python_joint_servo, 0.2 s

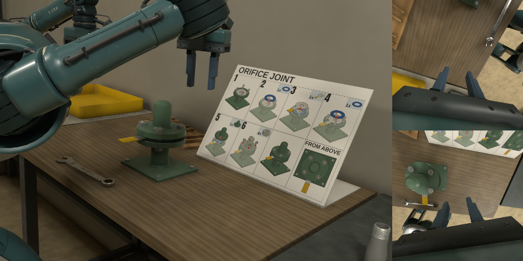R joints 121 19 -97 84 -61 96 23, 451 -48 256, 1 0 -100, 67 -74 1, 40. L joints 125 86 -86 132 -60 115 -8, 256 333 222, 0 0 -100, -88 -48 0, 40. Torso joints 292. Base. Camera 53 -894 412, 41 87 -28, 91 -40 8
right.servo_j([2.118, 0.327, -1.694, 1.464, -1.071, 1.679, 0.399])
right.gripper.move(0.040)
left.servo_j([2.183, 1.501, -1.508, 2.312, -1.048, 2.014, -0.141])
left.gripper.move(0.040)
torso.move(0.292)
base.move(0.000, 0.000, 0.000)

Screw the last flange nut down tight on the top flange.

right.servo_j([2.127, 0.481, -1.695, 1.560, -1.088, 1.712, 0.349])
left.servo_j([2.183, 1.501, -1.508, 2.312, -1.048, 2.014, -0.140])
left.gripper.move(0.041)
